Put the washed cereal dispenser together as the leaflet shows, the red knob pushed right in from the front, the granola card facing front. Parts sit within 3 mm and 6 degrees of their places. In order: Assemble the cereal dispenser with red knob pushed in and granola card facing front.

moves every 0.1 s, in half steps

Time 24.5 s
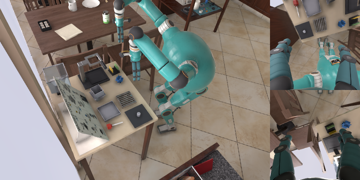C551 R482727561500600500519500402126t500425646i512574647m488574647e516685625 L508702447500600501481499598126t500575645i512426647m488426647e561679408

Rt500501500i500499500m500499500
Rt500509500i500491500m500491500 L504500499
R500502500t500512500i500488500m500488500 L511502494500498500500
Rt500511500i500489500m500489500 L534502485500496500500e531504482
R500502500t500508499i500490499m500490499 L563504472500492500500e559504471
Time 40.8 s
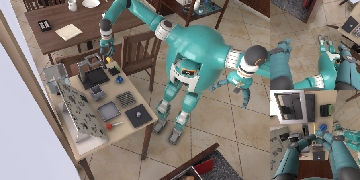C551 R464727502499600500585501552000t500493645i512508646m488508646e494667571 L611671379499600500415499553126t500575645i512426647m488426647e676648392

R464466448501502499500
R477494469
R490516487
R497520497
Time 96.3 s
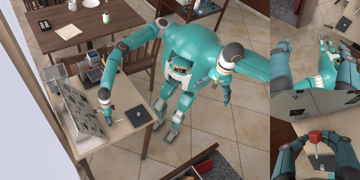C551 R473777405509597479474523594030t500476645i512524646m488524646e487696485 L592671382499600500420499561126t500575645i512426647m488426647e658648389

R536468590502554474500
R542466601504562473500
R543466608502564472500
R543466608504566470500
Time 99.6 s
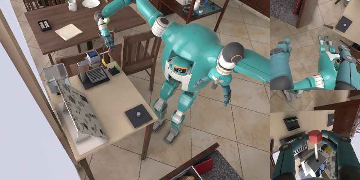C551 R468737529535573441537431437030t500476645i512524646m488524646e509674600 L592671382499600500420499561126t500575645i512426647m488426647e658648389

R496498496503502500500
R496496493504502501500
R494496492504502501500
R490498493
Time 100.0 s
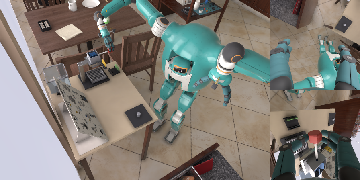C551 R467736528534574443536433435030t500476645i512524646m488524646e508673600 L592671382499600500420499561126t500575645i512426647m488426647e658648389

R489498495
R491500495
R491500495
R490500493501500501500
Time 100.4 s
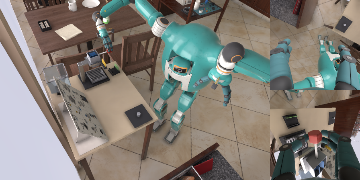C551 R465736527534574443536433435030t500476645i512524646m488524646e506673598 L592671382499600500420499561126t500575645i512426647m488426647e658648389

R490500493
R491500495
R490500496
R490500496
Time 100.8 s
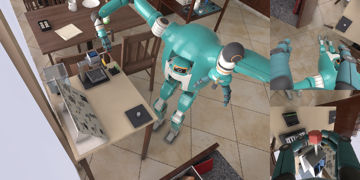C551 R462736525534575443537434435030t500476645i512524646m488524646e504672596 L592671382499600500420499561126t500575645i512426647m488426647e658648389

R490500493
R490500493
R491500495
R491500495
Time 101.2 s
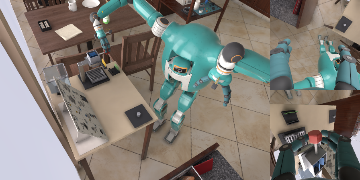C551 R460736524534575443537434435030t500476645i512524646m488524646e502672595 L592671382499600500420499561126t500575645i512426647m488426647e658648389

R490500496
R489500495
R490500493
R490500493
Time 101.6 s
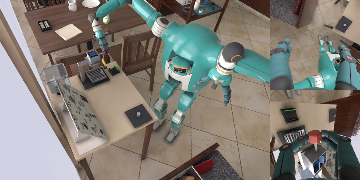C551 R458736523534575443537434435030t500476645i512524646m488524646e500672593 L592671382499600500420499561126t500575645i512426647m488426647e658648389

R491500495
R491500495
R491500495
R489500495
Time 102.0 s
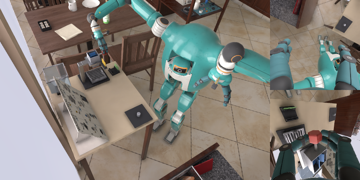C551 R456736522534575443537434435030t500476645i512524646m488524646e498671591 L592671382499600500420499561126t500575645i512426647m488426647e658648389

R489500495
R490500493
R491498495
R491498495
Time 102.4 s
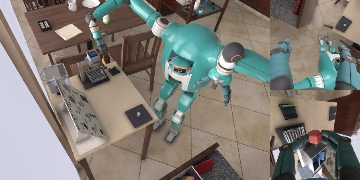C551 R454736521534575443537434435030t500476645i512524646m488524646e496671589 L592671382499600500420499561126t500575645i512426647m488426647e658648389

R490500493
R490500493
R490500493
R491500495
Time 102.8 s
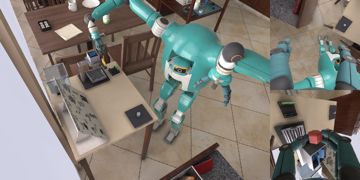C551 R452736519534575443537434435030t500476645i512524646m488524646e495671587 L592671382499600500420499561126t500575645i512426647m488426647e658648389

R491500495
R490500493
R491500495
R493500496
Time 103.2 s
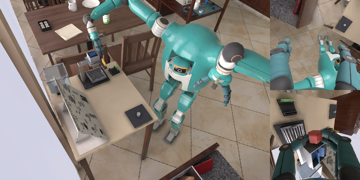C551 R450736518534575443536434435030t500476645i512523646m488524646e493670585 L592671382499600500420499561126t500575645i512426647m488426647e658648389

hold
hold
hold
R499500499t500508498i500494499m500493499
Rt500501500i500499500m500499500
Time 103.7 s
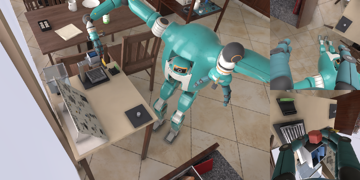C551 R450736518534575443537434435031t500475645i512524646m488524646e493670585 L592671382499600500420499561126t500575645i512426647m488426647e658648389

Rt500499500i500501500m500501500
Rt500498500i500503500m500503500
Rt500497500i500504500m500504500
hold
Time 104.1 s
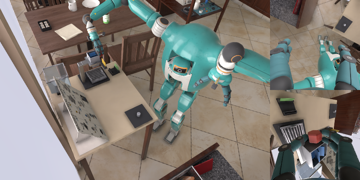C551 R450736518534575443537434435038t500472645i512527646m488527646e493670585 L592671382499600500420499561126t500575645i512426647m488426647e658648389

Rm500503500
hold
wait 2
R497492506
R495484514
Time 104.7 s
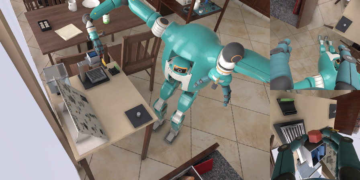C551 R449735518534575443537434435040t500471645i512528646m488529646e493670585 L592671382499600500420499561126t500575645i512426647m488426647e658648389

R491472524
R489464529t500499500
R489462517507500504500i500501500
R493464499519500510500t500499500
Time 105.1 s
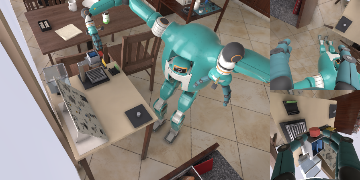C551 R447727523532578446538437432041t500471645i512529646m488529646e494670587 L592671382499600500420499561126t500575645i512426647m488426647e658648389

R495466473531498516500t500499500
R495470453542498526500
R493480441547498529500
R492494437546498527500
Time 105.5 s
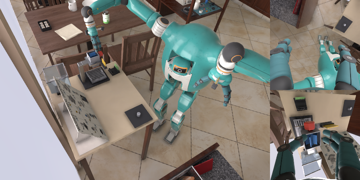C551 R445723514517595473548468418042t500470645i512529646m488529646e491668582 L592671382499600500420499561126t500575645i512426647m488426647e658648389

R490504438542500526500
R493508444537500525500e465484433
R496508458527500518500
R497508472519500512500
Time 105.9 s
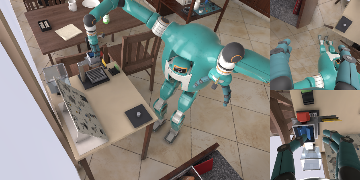C551 R444724504501600496551496414042t500470645i512529646m488529646e484665569 L592671382499600500420499561126t500575645i512426647m488426647e658648389

R497516489
R497522497504498501500
R499524501
R501520501500500500500
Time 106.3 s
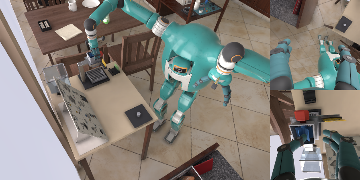C551 R443729503500600500551500414042t500470645i512529646m488529646e482665566 L592671382499600500420499561126t500575645i512426647m488426647e658648389

R500512503
R499504504
R496500504
R496500504
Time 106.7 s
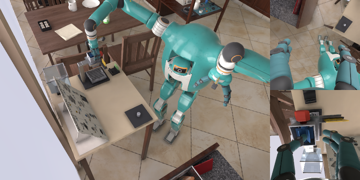C551 R443730504500600500551500414042t500470645i512529646m488529646e482666566 L592671382499600500420499561126t500575645i512426647m488426647e658648389

R497500506
R497500506
hold
hold
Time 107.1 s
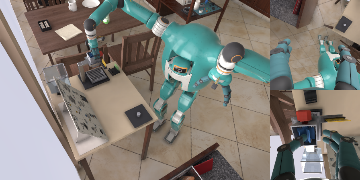C551 R442730504500600500551500414042t500470645i512529646m488529646e482666567 L592671382499600500420499561126t500575645i512426647m488426647e658648389

R499494501
R497486503
R499478504
R499476504
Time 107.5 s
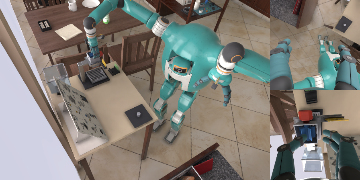C551 R442726505500600500551500414042t500470645i512529646m488529646e483665567 L592671382499600500420499561126t500575645i512426647m488426647e658648389

R499484501
R499494501
hold
hold
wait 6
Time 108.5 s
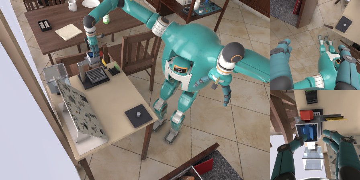C551 R442725505500600500551500414042t500470645i512529646m488529646e483665568 L592671382499600500420499561126t500575645i512426647m488426647e658648389

R505498491
R508500483
R507508484
R503516491
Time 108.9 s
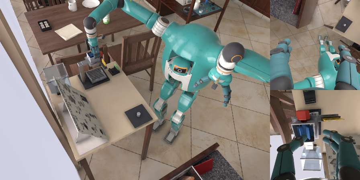C551 R443726503500600500551500414042t500470645i512529646m488529646e482665566 L592671382499600500420499561126t500575645i512426647m488426647e658648389

R501522499
R500522500
R499516501
R499508501
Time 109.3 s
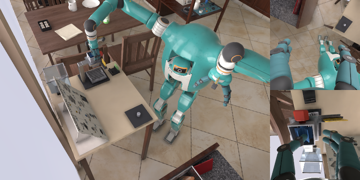C551 R443730503500600500551500414042t500470645i512529646m488529646e482666566 L592671382499600500420499561126t500575645i512426647m488426647e658648389

R499504504
R497502506
R496500507
hold
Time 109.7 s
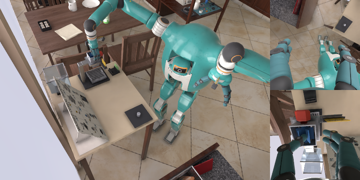C551 R442730504500600500551500414042t500470645i512529646m488529646e482666567 L592671382499600500420499561126t500575645i512426647m488426647e658648389

R497500503
R499498501
R499494501
R499486501
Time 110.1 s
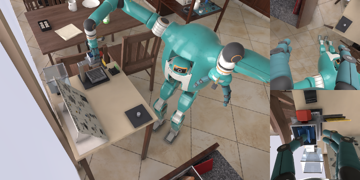C551 R442729504500600500551500414042t500470645i512529646m488529646e482666567 L592671382499600500420499561126t500575645i512426647m488426647e658648389

R499480504
R497476506
R497484503
R499492501
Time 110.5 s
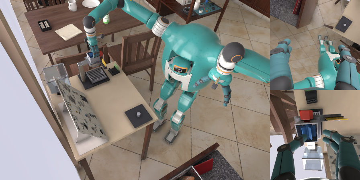C551 R442725505500600500551500414042t500470645i512529646m488529646e483665567 L592671382499600500420499561126t500575645i512426647m488426647e658648389

hold
hold
hold
R500490500500498500500t500508500i500492500m500492500
R496482499499494501500t500502500i500499500m500499500
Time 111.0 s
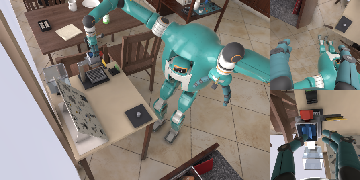C551 R441724505500600500552500415035t500473646i512526646m488526646e483665567 L592671382499600500420499561126t500575645i512426647m488426647e658648389

R481484490500482506500t500507498i500495499m500495499
R464492482499468510500t500505500i500495500m500496500
R443498473499450516500t500504500i500496500
R424504469498434523500t500503501i500496501m500497501e488496466
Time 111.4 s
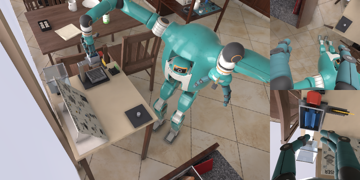C551 R432722501491600497574505433027t500478645i512522646m488522646e481665564 L592671382499600500420499561126t500575645i512426647m488426647e658648389

R412514462502422527500t500503500i500496500m500496500e485498461
R409520459505416530500t500504499i500497499m500497499e484504456
R413530461508418532500t500510497i500493498m500492498
R419538463511422532500t500502500i500498500m500499500
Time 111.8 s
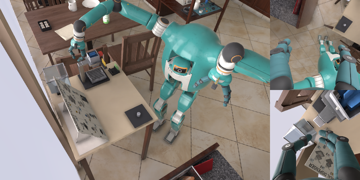C551 R413727492474596490596525486014t500485644i512517645m488517645e478666554 L592671382499600500420499561126t500575645i512426647m488426647e658648389

R423540468512428531500t500504499i500496499m500496499
R429540470510432529500t500495502i500502501m500502501
R437536473508442527500
R450528480506454523500
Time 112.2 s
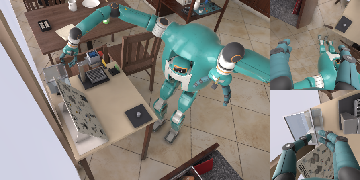C551 R398735485462591482585542531018t500482645i512517646m488517646e475671547 L592671382499600500420499561126t500575645i512426647m488426647e658648389

R469518486503470514500
R484508493502484507500
hold
R500502500
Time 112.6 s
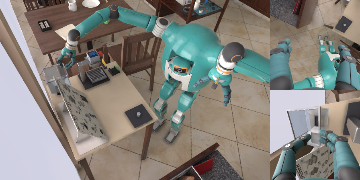C551 R395737484459589479579546541020t500481646i512518646m488518646e474674545 L592671382499600500420499561126t500575645i512426647m488426647e658648389

hold
hold
hold
R500510503
R500520503
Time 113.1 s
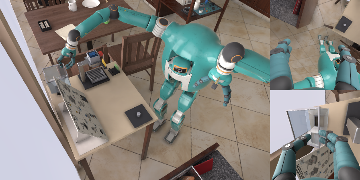C551 R395737484459589479579546541020t500481646i512518646m488518646e474674546 L592671382499600500420499561126t500575645i512426647m488426647e658648389

R499528504500502500500
R500532503
R500534503
R500530500t500504500i500497500m500497500
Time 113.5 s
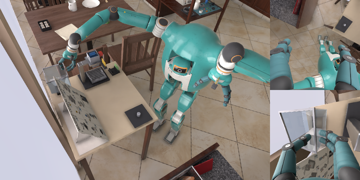C551 R395744485459589479579546540020t500481646i512518646m488518646e473676546 L592671382499600500420499561126t500575645i512426647m488426647e658648389

R500526500t500505500i500496500m500496500
R500520500t500505500i500496500
R500512500t500505500i500496500m500496500
R500506500t500505500i500496500m500496500
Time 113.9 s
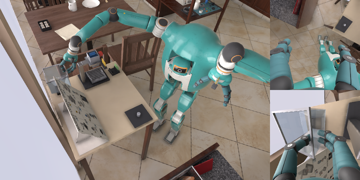C551 R395748485459589479579546540010t500486646i512514646m488514646e473678545 L592671382499600500420499561126t500575645i512426647m488426647e658648389

Rt500505500i500496500m500496500
Rt500500499i500496500m500496500
Ri500495500m500496500
Rt500498500i500495500m500496500
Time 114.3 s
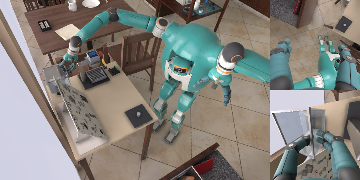C551 R395749485459589479579546540005t500488645i512509647m488509646e473678545 L592671382499600500420499561126t500575645i512426647m488426647e658648389

Ri500495500m500495500
Rt500501500i500499500m500499500
Rt500510496i500494497m500495497
Rt500518491i500489494m500490494
Rt500522488i500484491m500485492
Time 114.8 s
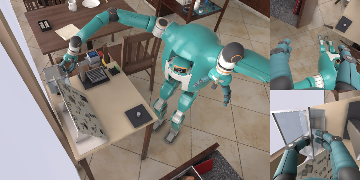C551 R395749485459589479579546540000t500489645i512506646m488506646e473678545 L592671382499600500420499561126t500575645i512426647m488426647e658648389

Rt500520489
Ri500484492
hold
R500490500
R500478500
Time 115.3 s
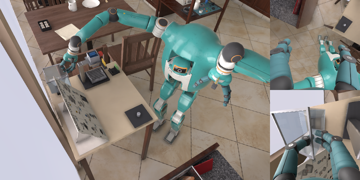C551 R395748485460589479580545540000t500489645i512506646m488506645e473678545 L592671382499600500420499561126t500575645i512426647m488426647e658648389

R501458501
R504440501
R514430508
R526428516e515460534
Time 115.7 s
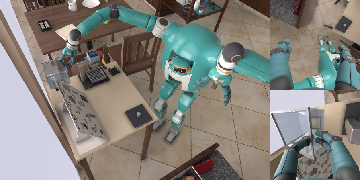C551 R397736486459589479580545540000t500489645i512506646m488506645e474674548 L592671382499600500420499561126t500575645i512426647m488426647e658648389

R539420523499498501500
R550404529
R554398533500498500500
R556394534500496500500
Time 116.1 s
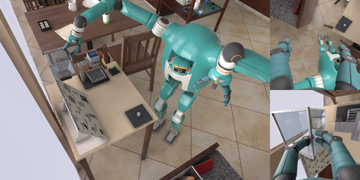C551 R407715493460589479579546541000t500489645i512506646m488506645e479666560 L592671382499600500420499561126t500575645i512426647m488426647e658648389

R557392533
R559392534500498500500
R559396534500498500500
R562404534500496500500
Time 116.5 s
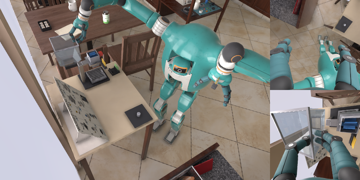C551 R420694500460589478578546543000t500489645i512506646m488506645e485663570 L592671382499600500420499561126t500575645i512426647m488426647e658648389

R573420540
R583442546500498500500
R593462553500496500500
R600474557
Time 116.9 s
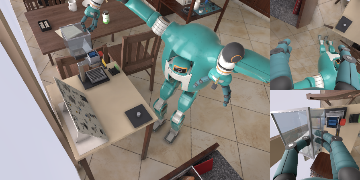C551 R438682511460589477577546545000t500489645i512506646m488506645e491664581 L592671382499600500420499561126t500575645i512426647m488426647e658648389

R596482553
R583488546500498500500e531532546
R554504530
R530520515
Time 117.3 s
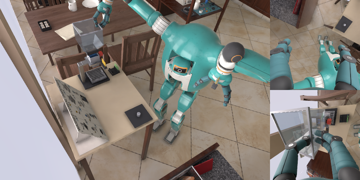C551 R453682519460589477576546545000t500489645i512506646m488506645e498670591 L592671382499600500420499561126t500575645i512426647m488426647e658648389

R511526505
R504516501
R501506501
hold
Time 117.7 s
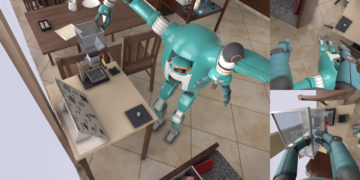C551 R454685520461589477576546546000t500489645i512506646m488506645e500672593 L592671382499600500420499561126t500575645i512426647m488426647e658648389

hold
hold
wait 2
R500500500
R500504500
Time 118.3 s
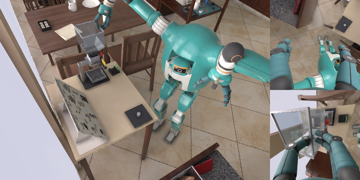C551 R454686520461589477576546546000t500489645i512506646m488506645e500672593 L592671382499600500420499561126t500575645i512426647m488426647e658648389

R501508501
R501508501
R500508500
R501510499
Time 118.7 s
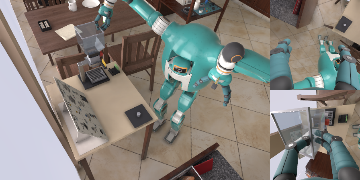C551 R454688520461589477576546546000t500489645i512506646m488506645e500672593 L592671382499600500420499561126t500575645i512426647m488426647e658648389

R503510500
R501510501500502500500
R499508501
R500508500
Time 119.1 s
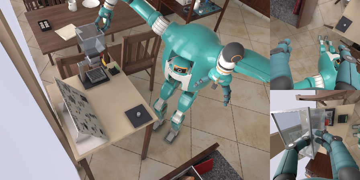C551 R454690520461589477577545545000t500489645i512506646m488506645e501673594 L592671382499600500420499561126t500575645i512426647m488426647e658648389

R500508500
R500508500
R500504500
R500502500
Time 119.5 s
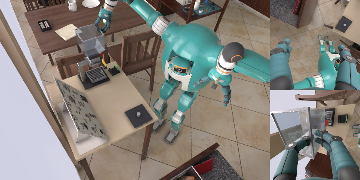C551 R454692520461589477577545545000t500489645i512506646m488506645e501673594 L592671382499600500420499561126t500575645i512426647m488426647e658648389

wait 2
R500502500500500500500t500511495i500491496m500492497
R500500500t500501500i500499500m500499500
R500498500t500499500i500501500m500501500
Rt500498500i500503500m500503500
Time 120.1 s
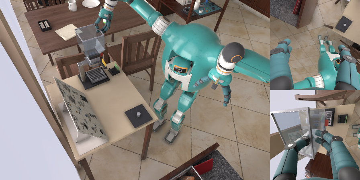C551 R454692520461589477577545545003t500487645i512507646m488507646e501673594 L592671382499600500420499561126t500575645i512426647m488426647e658648389

R500498500t500497500i500504500m500504500
R500496500t500494499i500510500m500509500
R500496500t500493500m500508501
R500494500t500497500
